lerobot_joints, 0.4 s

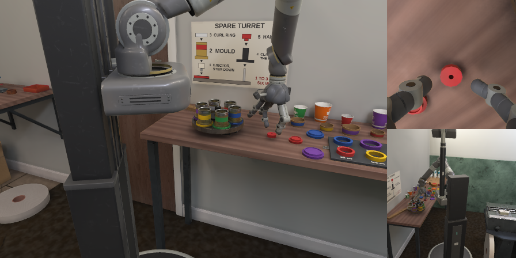R joints -1 57 37 104 -67 45 -47, 520 270 52, 1 0 -100, -27 96 0, 54, tips 0 -39 176, 30 123 159, 0 38 178, -30 125 156. Torso joints 890. Base. Camera 115 -693 458, 8 92 -39, 100 -9 -1
{"j1.pos": -1.0, "j2.pos": 57.0, "j3.pos": 37.4, "j4.pos": 103.9, "j5.pos": -66.5, "j6.pos": 45.2, "j7.pos": -46.5, "grip.pos": 35, "thumb_x.pos": 0.0, "thumb_y.pos": -39.3, "thumb_z.pos": 175.6, "index_x.pos": 30.3, "index_y.pos": 122.6, "index_z.pos": 158.9, "middle_x.pos": 0.0, "middle_y.pos": 37.7, "middle_z.pos": 178.0, "ring_x.pos": -30.3, "ring_y.pos": 125.3, "ring_z.pos": 156.5, "t1.pos": 890.0, "forward.pos": 0.0, "left.pos": 0.0, "turn_left.pos": 0.0}

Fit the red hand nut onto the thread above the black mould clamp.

{"j1.pos": -1.8, "j2.pos": 58.5, "j3.pos": 36.2, "j4.pos": 103.4, "j5.pos": -67.2, "j6.pos": 43.9, "j7.pos": -45.2, "grip.pos": 29, "thumb_x.pos": 0.0, "thumb_y.pos": -35.3, "thumb_z.pos": 175.6, "index_x.pos": 30.3, "index_y.pos": 125.2, "index_z.pos": 156.5, "middle_x.pos": 0.0, "middle_y.pos": 32.7, "middle_z.pos": 178.0, "ring_x.pos": -30.3, "ring_y.pos": 125.2, "ring_z.pos": 156.6, "t1.pos": 889.9, "forward.pos": 0.0, "left.pos": 0.0, "turn_left.pos": 0.0}
